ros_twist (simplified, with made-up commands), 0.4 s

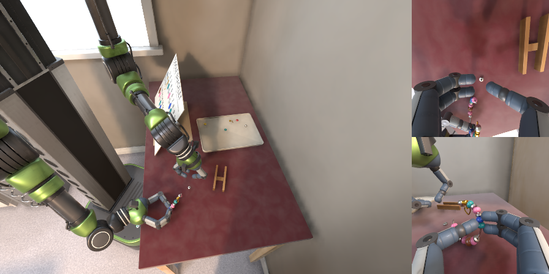R 448 -121 51, 91 41 -2, 41 -91 4, 5, tips 0 -11 128, 12 10 131, -12 11 130. L 459 18 60, 0 0 -100, 100 -5 0, 16, tips 0 18 130, 12 -16 130, -12 -16 130. Base. Camera 625 -303 732, -20 61 -77, 94 35 2

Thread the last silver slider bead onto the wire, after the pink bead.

right_twist: {linear: {x: 0.001, y: -0.001, z: 0.000}, angular: {x: 0.00, y: 0.00, z: 0.00}}
right_gripper: {position: 0.000}
right_thumb: {thumb_x: 0.000, thumb_y: 0.000, thumb_z: 0.000}
right_index: {index_x: 0.000, index_y: 0.000, index_z: 0.000}
right_middle: {middle_x: 0.000, middle_y: 0.000, middle_z: 0.000}
left_twist: {linear: {x: 0.004, y: -0.032, z: -0.048}, angular: {x: 0.00, y: -0.02, z: -0.05}}
left_gripper: {position: 0.016}
left_thumb: {thumb_x: 0.000, thumb_y: 0.000, thumb_z: 0.000}
left_index: {index_x: 0.000, index_y: 0.000, index_z: 0.000}
left_middle: {middle_x: 0.000, middle_y: 0.000, middle_z: 0.000}
cmd_vel: {linear: {x: 0.000, y: 0.000}, angular: {z: 0.000}}
